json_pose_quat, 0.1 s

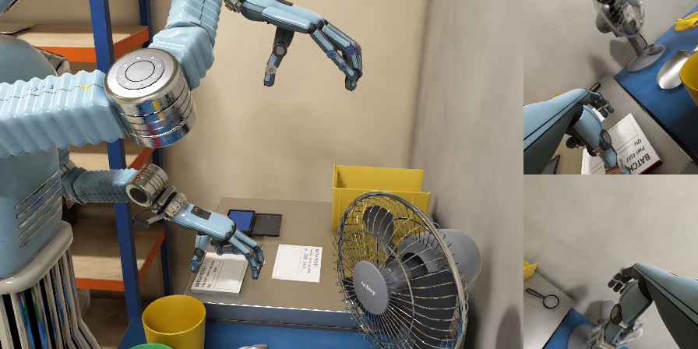R 552 92 477, 0 0 -100, 100 0 0, 108, tips 16 23 126, 25 155 127, 7 155 127, -11 156 122, -28 156 103. L 382 187 36, 3 0 -100, -100 5 -3, 108, tips 16 -23 126, 26 -155 127, 6 -155 127, -10 -63 72, -21 -61 63. Camera 573 -802 689, -10 91 -40, 99 11 0
{"right": {"position": [0.552, 0.092, 0.477], "rotation": [0.000, -0.707, -0.707, 0.000], "gripper": 0.108, "thumb": [0.016, 0.023, 0.126], "index": [0.025, 0.155, 0.127], "middle": [0.007, 0.155, 0.127], "ring": [-0.011, 0.156, 0.122], "little": [-0.028, 0.156, 0.103]}, "left": {"position": [0.382, 0.187, 0.036], "rotation": [0.009, -0.691, 0.723, -0.010], "gripper": 0.108, "thumb": [0.016, -0.023, 0.126], "index": [0.026, -0.155, 0.127], "middle": [0.006, -0.155, 0.127], "ring": [-0.010, -0.063, 0.072], "little": [-0.021, -0.061, 0.063]}}

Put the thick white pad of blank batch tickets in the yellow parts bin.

{"right": {"position": [0.553, 0.092, 0.476]}, "left": {"position": [0.383, 0.187, 0.036], "rotation": [0.008, -0.690, 0.723, -0.010], "ring": [-0.009, -0.063, 0.072], "little": [-0.020, -0.061, 0.063]}}
